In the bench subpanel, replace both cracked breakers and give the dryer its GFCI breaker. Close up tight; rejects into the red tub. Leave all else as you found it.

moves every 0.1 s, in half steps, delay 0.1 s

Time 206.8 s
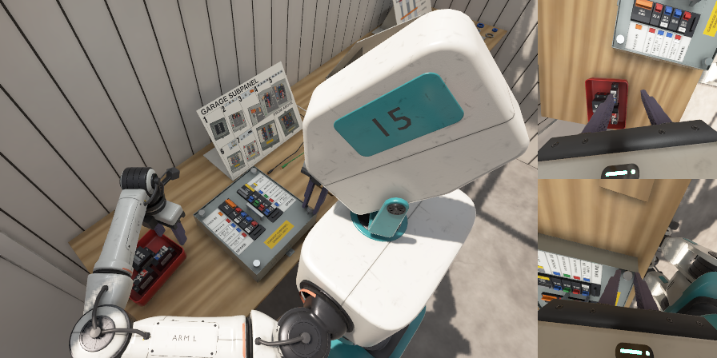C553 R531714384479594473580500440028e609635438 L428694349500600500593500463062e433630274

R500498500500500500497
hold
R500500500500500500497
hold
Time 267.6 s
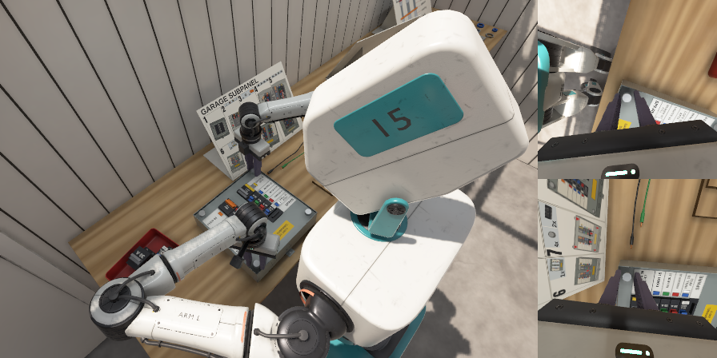C553 R483714425500600500576500435030e557638431 L487714337500600499401500515031e433635286

R500498500500382500500 L502500499501382502500e498500499
R502500499499382498500 L500500500502382499500
R500500500499382498500 L500500500500382500500
R498500499500382500500 L500500500500382500500e500502500
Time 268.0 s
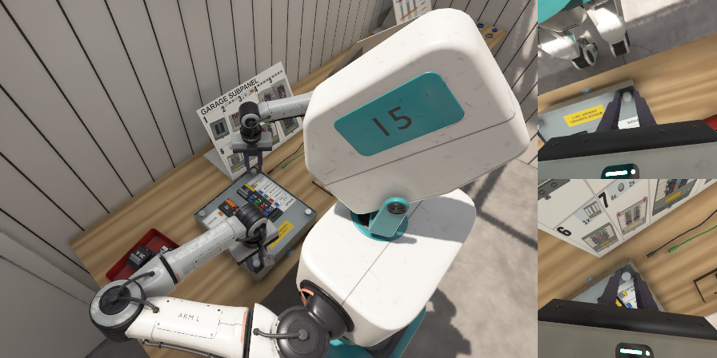C553 R483714425500600500598500519030e557638431 L487714337500600500427500432031e433636286

R500500500500382500500 L500500500501382502500
R502500499502382499500 L500500500501382502500
R500500500500382500500 L500500500500384500500e500502500
R500500500500394500500 L500500500500394500500
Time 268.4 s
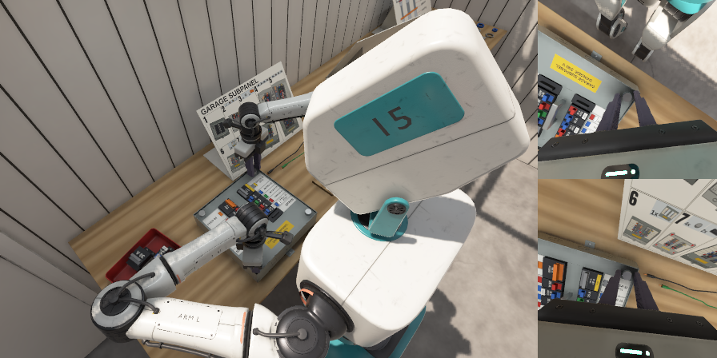C553 R483714425500600500556500583030e557639431 L487714337500600500496500400031e433637286

R500500500500438500500 L500500500500436500500
R500500500500480500500
L500500500500498500500
R500500500
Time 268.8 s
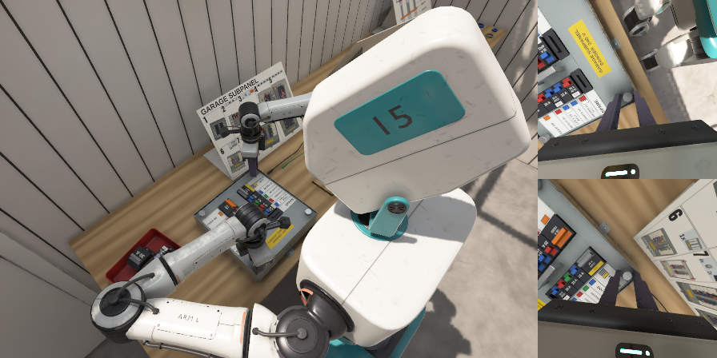C553 R483714425500600500509500600030e557639431 L487714337500600500545500411031e433638286

hold
R500500500500500500483 L500500500500500500482
hold
hold
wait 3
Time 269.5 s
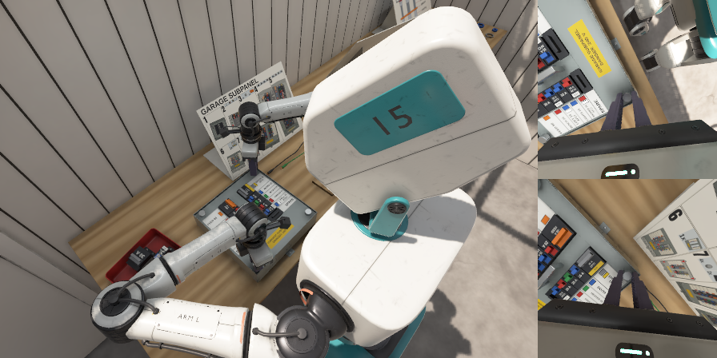C553 R483714425500600500509500600020e557639431 L487714337500600500545500411020e433638286

R500500500500510500500 L500500500500512500500
R500500500500552500490 L500500500500554500490
R500500500500594500500 L500500500500594500500
R500500500500612500500 L500500500500610500500
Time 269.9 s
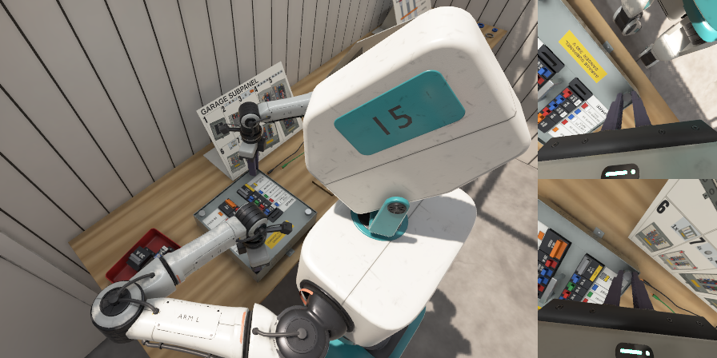C553 R483714425500600500535500594020e557639431 L487714337500600500519500402020e433638286

R500500500500614500500 L500500500500612500500e504490505
R501500502500614500500e500494500 L500500500498614501500e499490502
R501500502500614500500 L500500500498614501500
R501500502500614500500 L500500500498614501500
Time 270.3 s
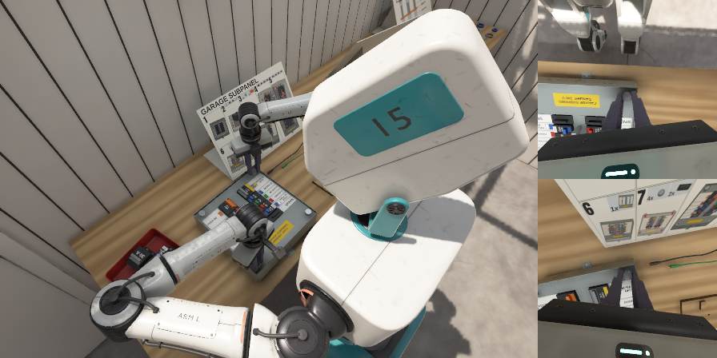C553 R482714425500600500594500534020e557639431 L487714337500600500438500421020e433636286

R501500504500614500500 L499500498498614501500e501492502
R503500503500614500500 L499500498498614501500
R503500503502614499500 L499500498498614501500
R505500503502614499500 L499500498498614501500e501492504
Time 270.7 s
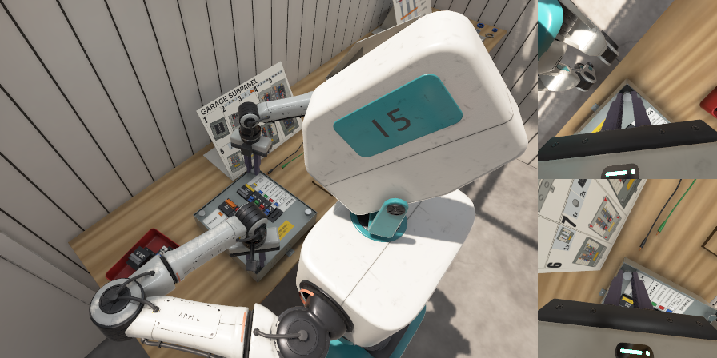C553 R482714425500600500592500461020e557639431 L487714337500600500401500485020e433636286

R505500503502614499500e500492500 L498500499498614501500
R505502503500614500500 L498500499498612501500
R506502500500614500500 L498500499498612501500
R506502500501614498500 L498500499498614501500
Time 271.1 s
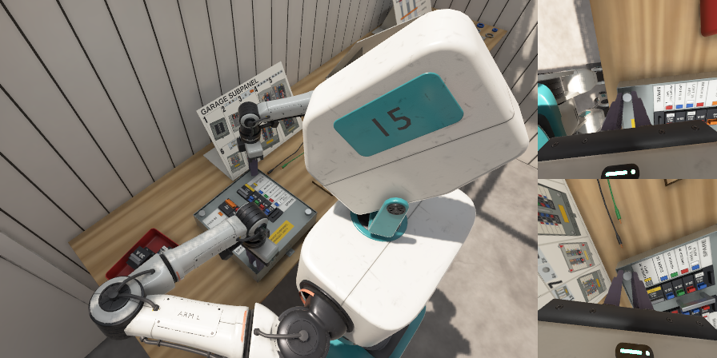C553 R482714425499600500519500402020e557638431 L488714337500600500432500573020e434634287

R506502500499614498500 L498500499500614500500e502492499
R506502500499614498500e498490499 L498500499498614501500
R506502498499612498500 L496500499498614501500
R506502498499614498500 L496500501498614501500
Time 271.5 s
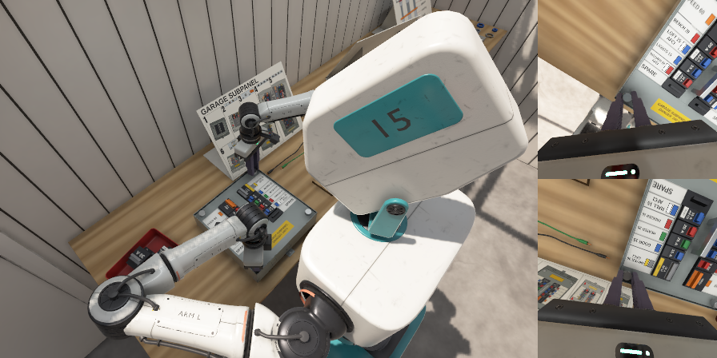C553 R482714425499600501446500416020e557637431 L488714337500600500501500600020e434633286

R506502498498614499500 L496500501498612501500
R506502498498614499500 L496500501501614502500e501490502
R505502496498614499500 L496500501501614502500
R503502497498614499500 L498500501501614502500
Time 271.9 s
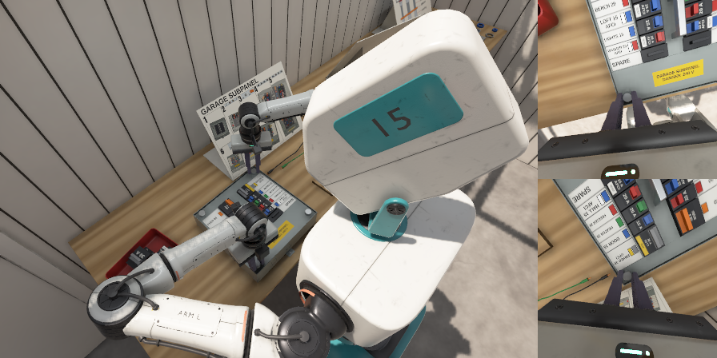C553 R482714426500600501400500497020e557636431 L488714337500600500583500555020e434633286

R503502497498612501500 L498500501500614500500
R503502497500612500500 L498500501500614500500
R502502499499604498500 L498500501498604501500e502494506
R502502499499564498500 L498500501501564502500
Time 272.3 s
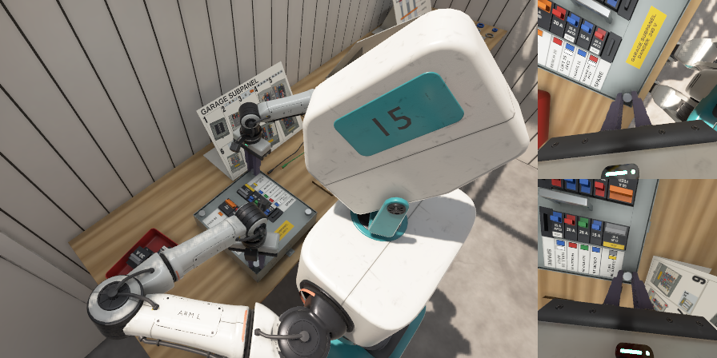C553 R482714425499600501431499572020e557635431 L488715337501600500597499475020e434632286

R502502499500524500500 L498500501501524502500
R501502498500506500500
hold
R501502498500502500530 L498500501500502500530
hold
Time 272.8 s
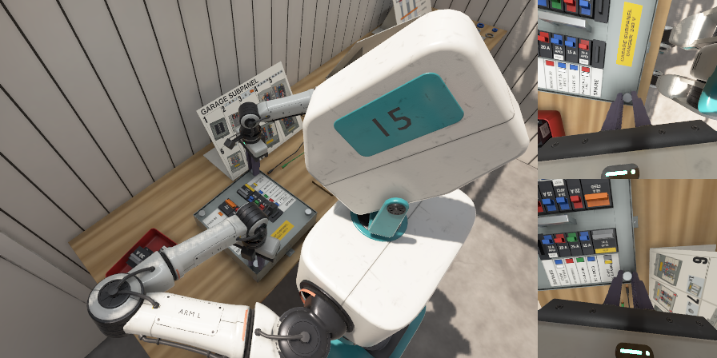C553 R483714425500600500445500584020e557635430 L488715337500600499591500458020e434632287

hold
hold
hold
hold
hold
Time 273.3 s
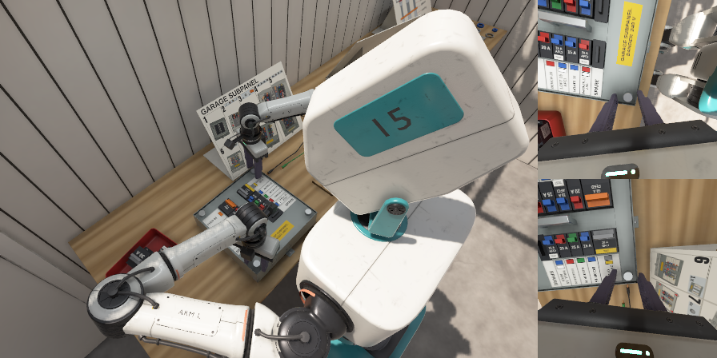C553 R483715425500600500446500584050e557635431 L487715337500600500591500457050e434632287

hold
R498498501500498500500 L500498500500496500500
R500492500500488500500 L500494500500484500500
R500484500500476500500 L500488500500472500500
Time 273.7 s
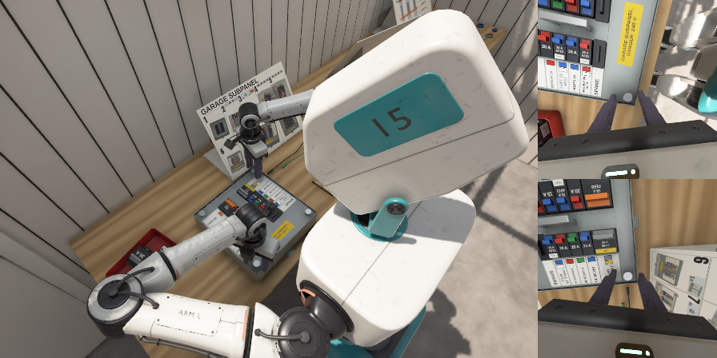C553 R483714425500600500444500583050e557635431 L487714337500600500592500460050e434632287

R502474499500472500500 L500478500500466500500
R506464500500472500500 L497466497500466500500
R518456497500472500500 L491456492500466500500
R534454494500474500500 L483450486500466500500
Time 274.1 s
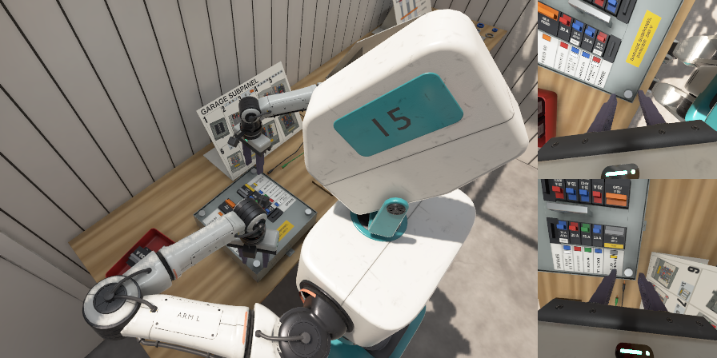C553 R484708425500600500428500569050e558632431 L487708337500600500599500484050e434629285

R552454491500474500500 L471446477500466500500
R568456489499472498500 L458444469500466500500e507470429
R581458485499472498500 L447448459498466501500e507480415
R591462484499474498500 L437452454498466501500e511496407
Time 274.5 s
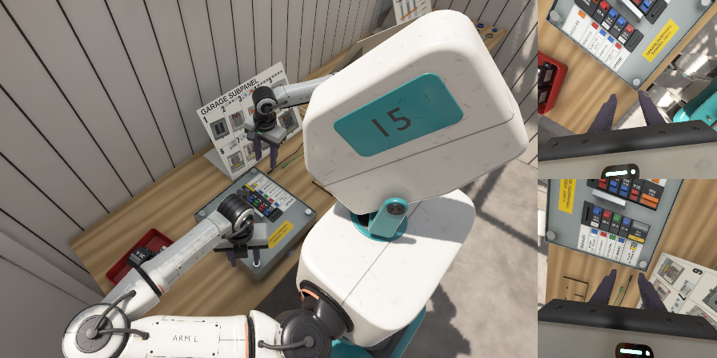C553 R494699423500600501417499555050e568627435 L481698332500600500600500507050e434624273

R595468483499474498500 L431458449500466500500e518506403
R599474482499472498500 L431462447498468501500
R601476483498472499500 L437470454498468501500
R603478483498474499500e596496499 L448476463499466502500
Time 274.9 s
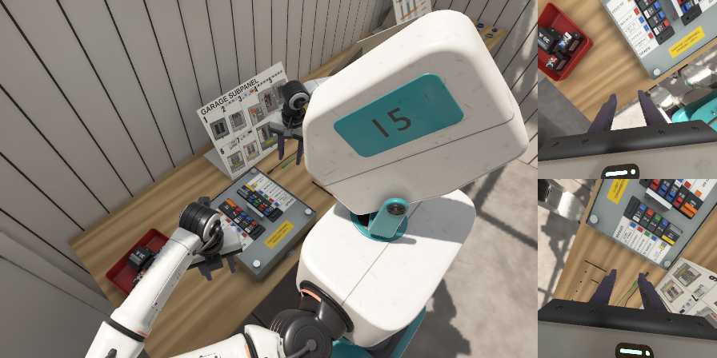C553 R517691419499600501406499534050e588625438 L464687320501600500594499535050e438625252

R603478483499474498500 L461482474499466502500
R601480483499472496500 L476490482498470501500
R591482484499472496500 L488496493498482501500
R575486487499474498500
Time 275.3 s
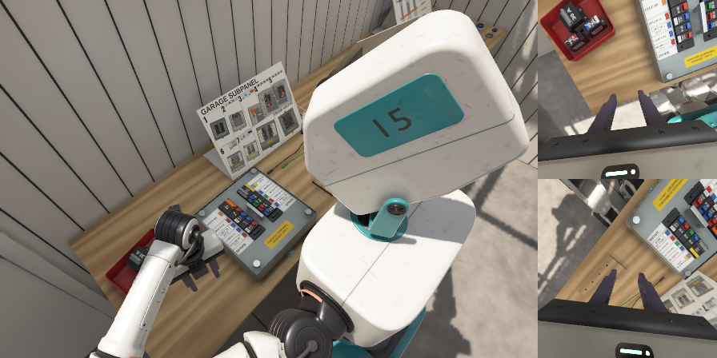C553 R539686415499600501401499514050e609625437 L457684315501600500583499556050e441627242

R554490491499474498500 L500500500
R532494495499476496500
R514498498499486496500
R504500499
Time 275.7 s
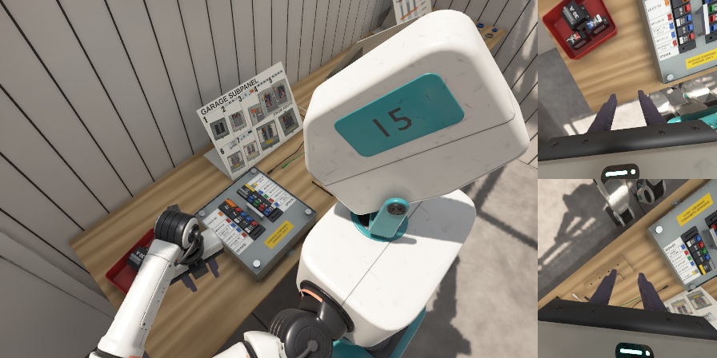C553 R549684413500600501400500496050e620628434 L457684315500600500582500557050e441627243

hold
R500500500
hold
hold
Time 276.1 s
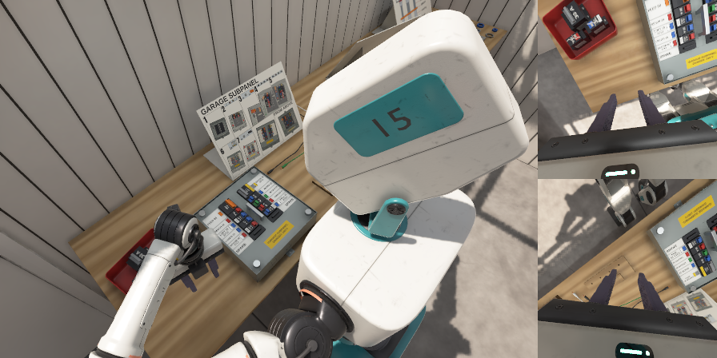C553 R550684413500600501400500495050e621628434 L457684315500600499582500557050e441627243

hold
hold
hold
hold
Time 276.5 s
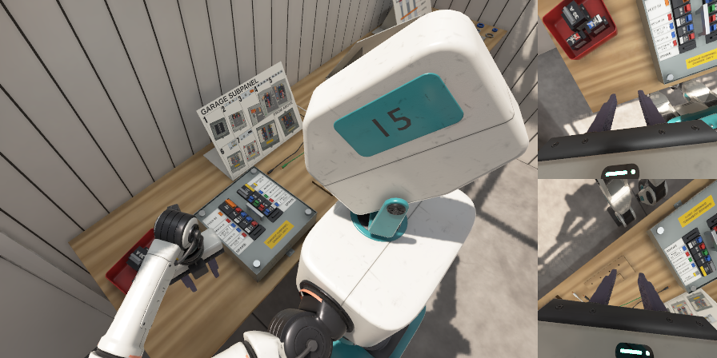C553 R550684413500600500400500495050e621628434 L457684315500600499582500557050e441627243

done
